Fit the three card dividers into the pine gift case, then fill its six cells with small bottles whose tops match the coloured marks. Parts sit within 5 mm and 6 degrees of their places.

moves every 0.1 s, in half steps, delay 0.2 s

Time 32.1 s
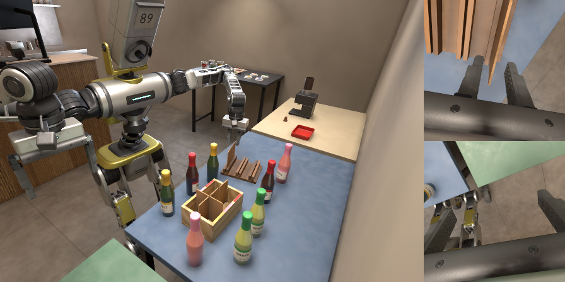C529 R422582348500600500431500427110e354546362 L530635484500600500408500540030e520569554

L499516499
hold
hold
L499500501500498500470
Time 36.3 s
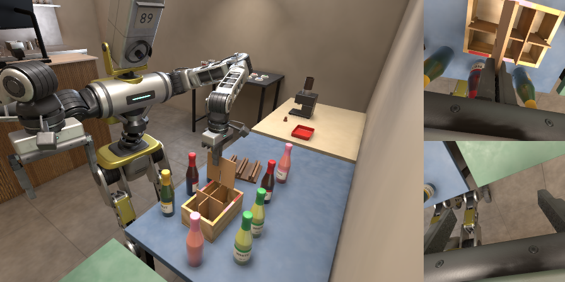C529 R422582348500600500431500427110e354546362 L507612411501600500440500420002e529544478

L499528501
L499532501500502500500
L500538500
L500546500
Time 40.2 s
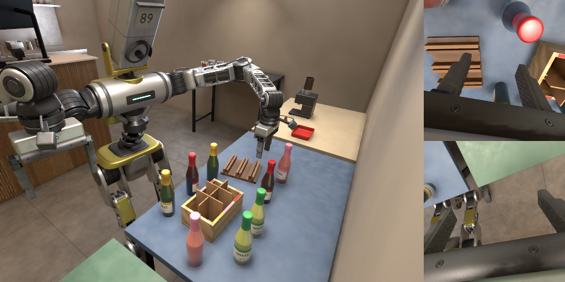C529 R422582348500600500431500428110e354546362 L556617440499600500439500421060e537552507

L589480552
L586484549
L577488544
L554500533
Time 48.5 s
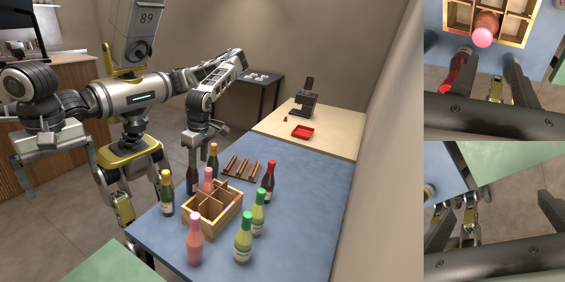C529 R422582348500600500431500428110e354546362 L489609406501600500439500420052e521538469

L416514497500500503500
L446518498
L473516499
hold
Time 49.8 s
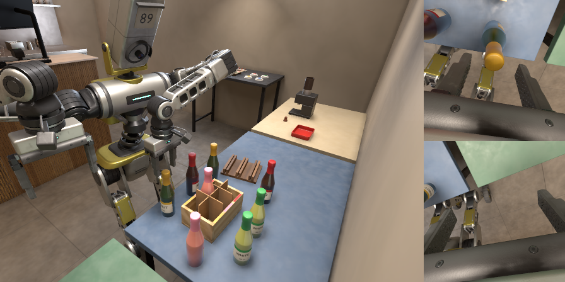C529 R422582348500600500431500427110e354546362 L464617405500600500439500420060e511539456

L500530500
hold
hold
hold
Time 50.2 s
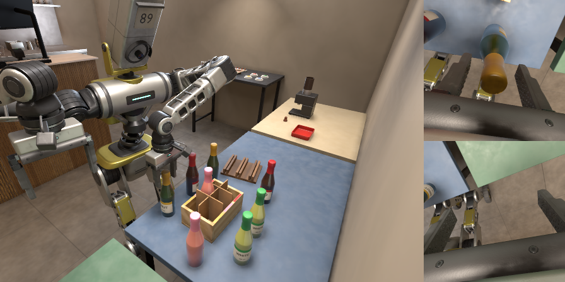C529 R422582348500600500431500428110e354546362 L464627405500600500439500420060e510543453

L500500500500500500460
L500500500500500500460
L500500500500500500460
L500500500500500500490
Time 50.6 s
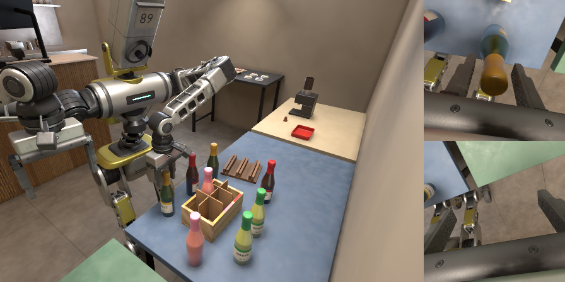C529 R422582348500600500431500428110e354546362 L464628405500600500439500420033e510543453

L500500500500500500490
L500500500500500500490
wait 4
L500490500
L501476499
L501454499
L504434498
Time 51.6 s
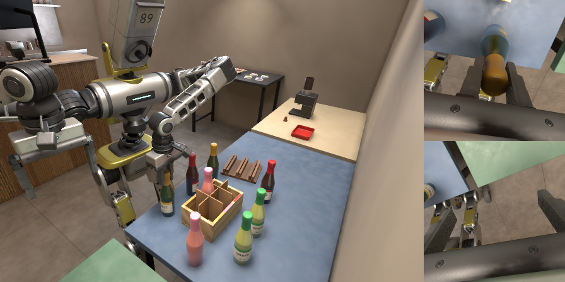C529 R422582348500600500431500427110e354546362 L464627406500600500439500420028e510543453

L511414494
L520404491
L535406487
L552416481
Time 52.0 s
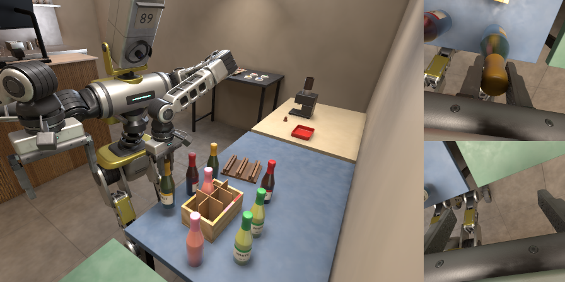C529 R422582348500600500431500428110e354546362 L465615405500600500439501420028e511537456

L569434472
L577450469
L579466470
L569480475
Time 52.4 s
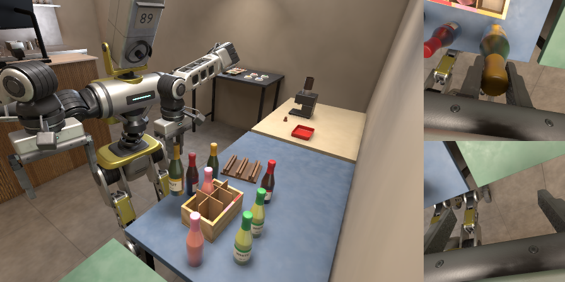C529 R422582348500600500431500427110e354546362 L476597401500600501439500420028e513533462

L548494482
L525502488
L510504496
hold
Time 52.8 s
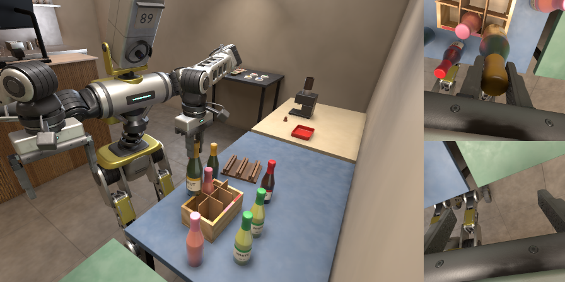C529 R422582348500600500431500427110e354546362 L490593395500600500439500420028e515535463

hold
hold
L496508502
L492520503499500501500
L494530503
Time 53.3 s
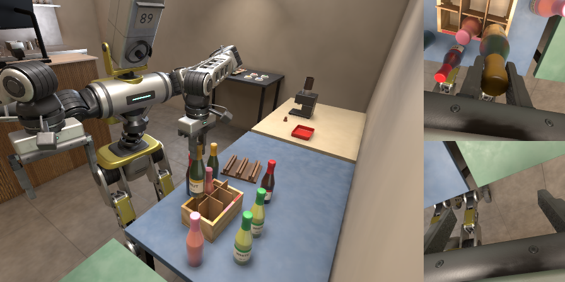C529 R422582348500600500431500428110e354546362 L491593395500600500439500420028e515536463

L499536501
L501544501
L501552501
L503562500
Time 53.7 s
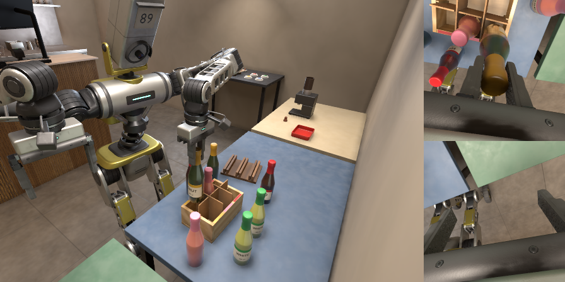C529 R422582348500600500431500428110e354546362 L490600395500600499439499420028e517538462

L500568500
L500570500
L500568500e501526487
L499552501
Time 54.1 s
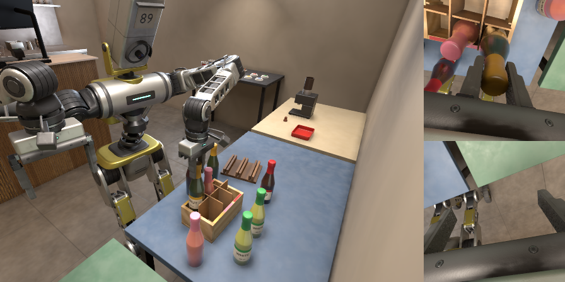C529 R422582348500600500431500427110e354546362 L491613395500600500439499420028e518544461

L499530501
L499510501
L500500500
hold
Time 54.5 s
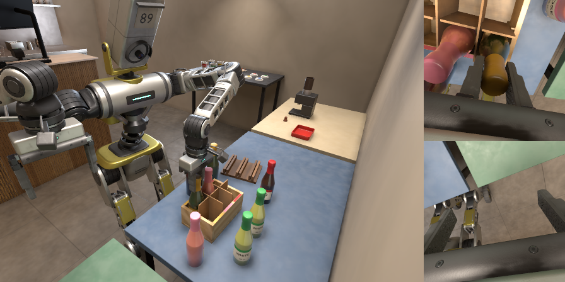C529 R422582348500600500431500427110e354546362 L491625395500600500439499420028e519549459

hold
L500500500500500500514
hold
hold
hold
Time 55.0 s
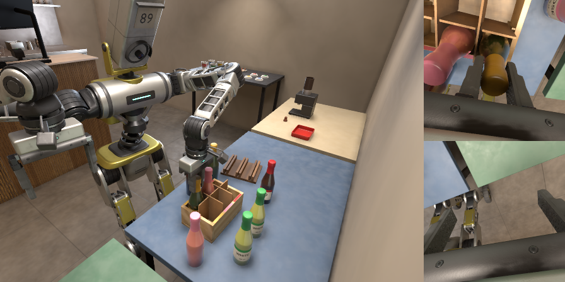C529 R422582348500600500431500427110e354546362 L491625395500600500439500420041e519549459

L500494500
L500480500
L501456499499500499500
L501430499499502499500
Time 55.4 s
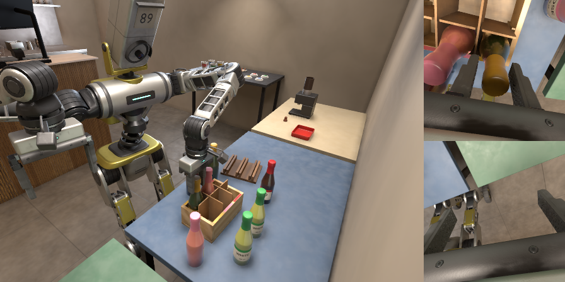C529 R422582348500600500431500428110e354546362 L491625395500600500439500420042e519549459

L501422482496506493500
L503430456490510487500
L506452433484514482503
L508476419483518478500
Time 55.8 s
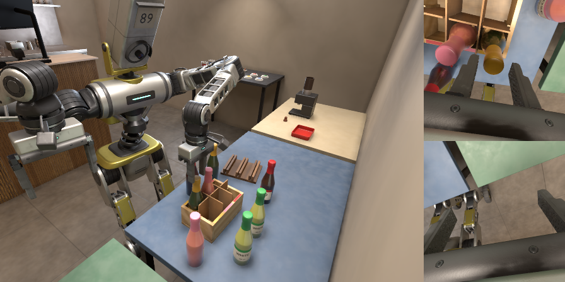C529 R422582348500600500431500428110e354546362 L491614395501600499438499421042e517543460

L508496411478520476510
L505508408477520478500
L507516409478518479505
L507522409480514483500
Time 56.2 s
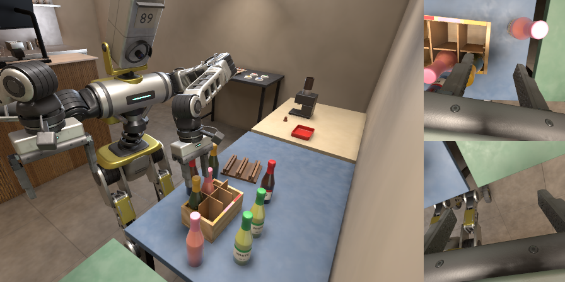C529 R422582348500600500431500428110e354546362 L492605377516597484429500430055e509541453

L504524424486510489500
L502524452491506495500
L501518476
hold
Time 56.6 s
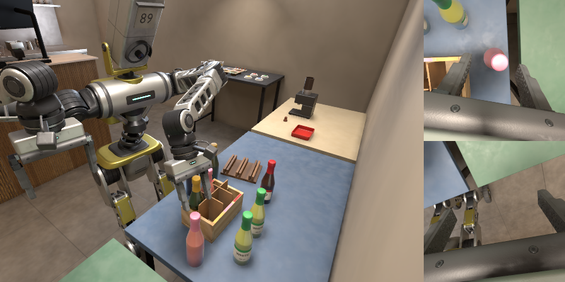C529 R422582348500600500431500428110e354546362 L493609359524592469421500438060e501547444

hold
L500500500
hold
L500508500
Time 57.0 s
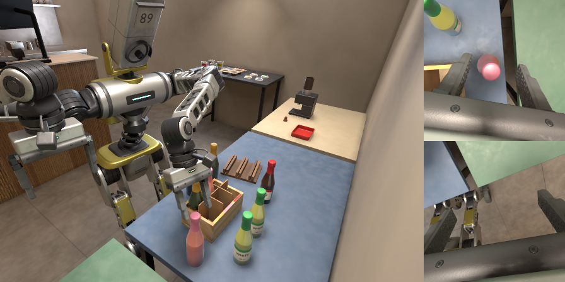C529 R422582348500600500431500427110e354546362 L493611356525591468421500439060e499550442

L500522500
L500542500
L500562500
L500564500
L500550500
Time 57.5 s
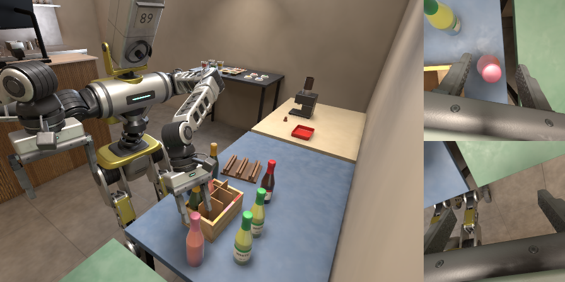C529 R422582348500600500431500428110e354546362 L494616356525591468421500439060e499552442

L500528500
L500512500
L500502500501500499500
hold
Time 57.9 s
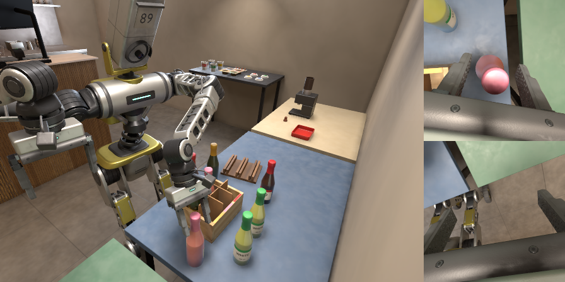C529 R422582348500600500431500428110e354546362 L494626356525591468421500439060e499557441

L499500501500500500460
L500500500500500500460
L500500500500500500460
L500500500500500500490
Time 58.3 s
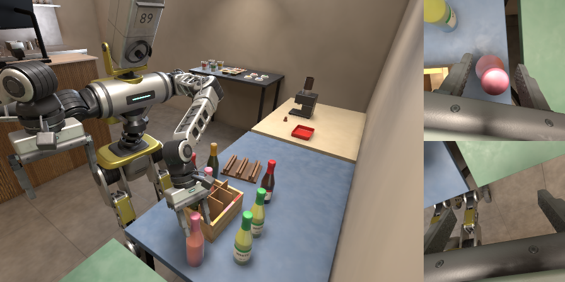C529 R422582348500600500431500428110e354546362 L493627356525591468421500439042e499557440

L500500500500500500490
L500500500500500500490
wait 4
L500488500
L500474500
L501448501
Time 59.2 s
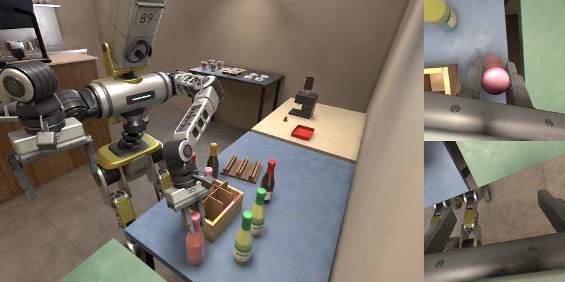C529 R422582348500600500431500427110e354546362 L493627356525591468421500439027e499557440

L502424504
L507404513
L513398524e515436531
L521406539
